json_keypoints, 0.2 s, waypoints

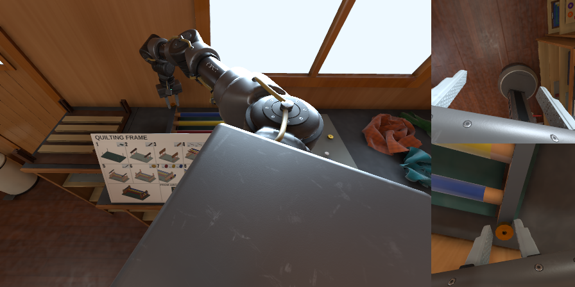R 582 -594 130, 0 0 -100, 62 79 0, 35. L 539 333 418, 0 0 -100, 0 -100 0, 110. Base. Head -64 53. Camera 83 -67 702, 26 -55 -80, -90 -44 0
{"right": {"points": [582.0, -593.4, 250.0, 565.3, -615.3, 130.0, 599.2, -571.8, 130.0]}, "left": {"points": [538.9, 333.1, 537.6, 538.9, 268.1, 417.6, 538.9, 398.1, 417.6]}, "base": [0.0, 0.0, 0.000], "head": [-1.120, 0.919]}

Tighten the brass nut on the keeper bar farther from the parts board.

{"right": {"points": [583.1, -593.2, 249.7, 578.7, -620.4, 129.8, 587.8, -566.1, 129.7]}, "left": {"points": [538.8, 333.2, 537.5, 538.9, 268.2, 417.5, 539.0, 398.2, 417.5]}, "base": [-0.1, 0.0, 0.000]}
